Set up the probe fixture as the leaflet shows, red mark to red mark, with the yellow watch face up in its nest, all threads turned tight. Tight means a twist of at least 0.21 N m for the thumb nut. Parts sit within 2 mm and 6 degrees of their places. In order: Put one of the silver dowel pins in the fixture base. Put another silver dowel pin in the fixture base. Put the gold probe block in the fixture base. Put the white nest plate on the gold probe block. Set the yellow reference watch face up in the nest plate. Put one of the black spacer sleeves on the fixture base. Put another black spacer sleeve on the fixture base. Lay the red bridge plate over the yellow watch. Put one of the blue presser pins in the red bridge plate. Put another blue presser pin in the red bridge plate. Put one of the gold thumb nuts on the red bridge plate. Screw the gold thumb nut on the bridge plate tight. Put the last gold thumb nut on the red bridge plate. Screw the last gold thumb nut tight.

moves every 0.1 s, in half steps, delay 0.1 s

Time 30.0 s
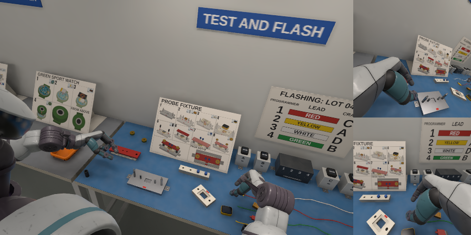C537 R569688390458586528556501583018t521531654i523585655m509555593e537688257 L434682426575561473467500406008t521462654i523422655m509446593e274650382

R599516477497508497500
R579512481500508496500
R555510486
R527506493499502497500
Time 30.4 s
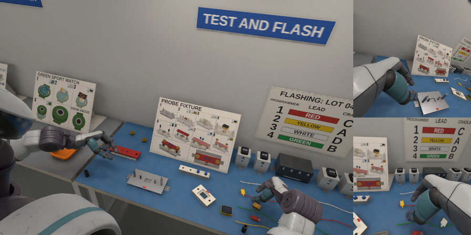C537 R592692384461587529561501579018t521531654i523585655m509555593e541684257 L434682426575561473467500406008t521462654i523422655m509446593e274650382

hold
R502500501
hold
hold
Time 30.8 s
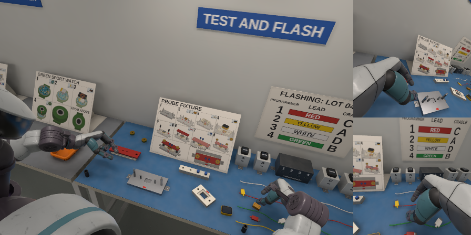C537 R596692383462588529561500579018t521531654i523585655m509555593e542684257 L434682426575561473467500406008t521462654i523422655m509446593e274650382

hold
R498520499500502500500
R496540498
R495548498500502500500
R496540498
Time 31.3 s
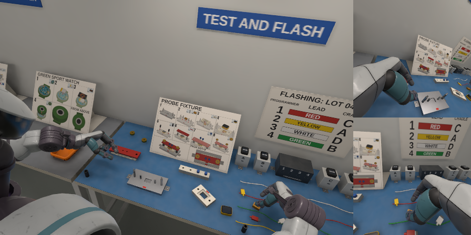C537 R595698383463588529562500578018t521531654i523585655m509555593e541685256 L434682426575561473467500406008t521462654i523422655m509446593e274650382

R498526499
hold
R500502500
hold
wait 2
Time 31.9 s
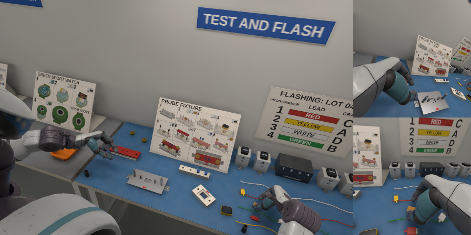C537 R595702383463588530563500578018t521531654i523585655m509555593e538687256 L434682426575561473467500406008t521462654i523422655m509446593e274650382

hold
R502516501
R504532502500498500500
R502536501
R502528501
R500516500
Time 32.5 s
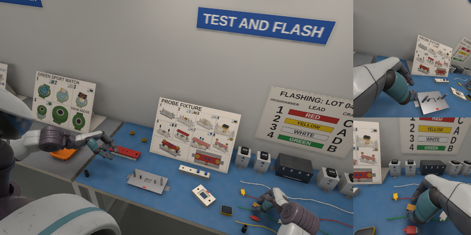C537 R596707383462588529562500579018t521531654i523585655m509555593e537688256 L434682426575561473467500406008t521462654i523422655m509446593e274650382

hold
hold
Rt500503500i500497500
Rt500506500i501494500
Ri501494500
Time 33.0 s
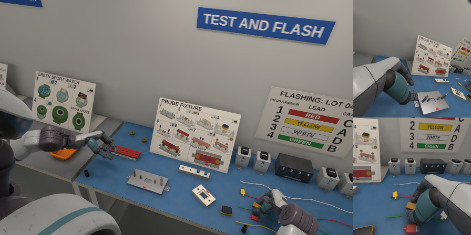C537 R596709383463588529562500579018t521531654i523584655m509555593e537688256 L434682426575561473467500406008t521462654i523422655m509446593e274650382

Rt500506500i501494500
Rt499506500i500494500
Rt499506500i500494500
Rt499503499i500499499
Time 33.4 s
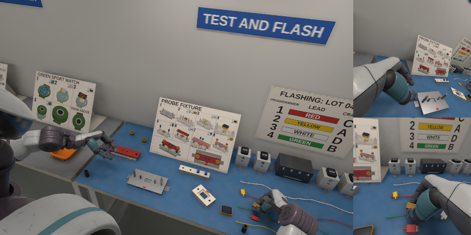C537 R596709383463588529562500578009t522537654i524578655m509555593e537688256 L434682426575561473467500406008t521462654i523422655m509446593e274650382

Rt500505498i501496498
Rt500508497i501492497m500500497
Ri501492498m500499496
R500498500t500504499i501495499
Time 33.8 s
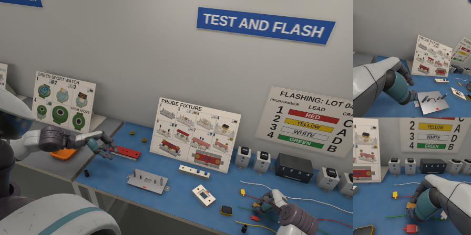C537 R596709383463588529562500578006t522539653i524576655m509555593e537688256 L434682426575561473467500406008t521462654i523422655m509446593e274650382

R500478500m500500496
R495454502m500500496
R480436506500498500500t500505499m500500496e514490504
R461430509500496500500m500500497e511492505
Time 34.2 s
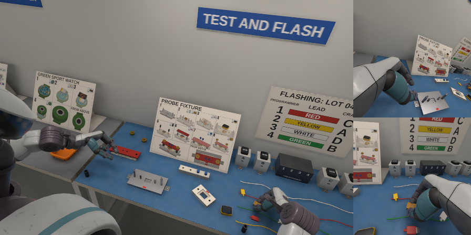C537 R595704384463588529562500578005t522539653i524576655m509554587e538687256 L434682426575561473467500406008t521462654i523422655m509446593e274650382

R443422514500494500500
R433418516500492500500t501505499i500494499
R428418518500492500500t501506498m500501498
R426418517499492502500t502507498i501492498m500501497
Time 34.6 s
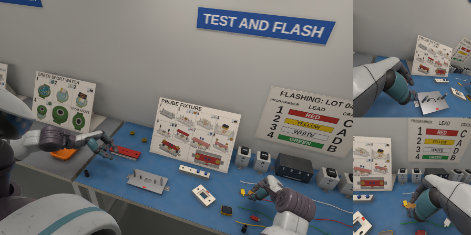C537 R585689386462588528559500581005t521539653i524576655m509554584e540685256 L434682426575561473467500406008t521462654i523422655m509446593e274650382

R422422517499492502500t501508498i501491497m500500497
R417430519499492502500t501509498m500500497
R409446522500492500500t501510498i501491497e505502528
R401460525502490501500m500501498e497510531
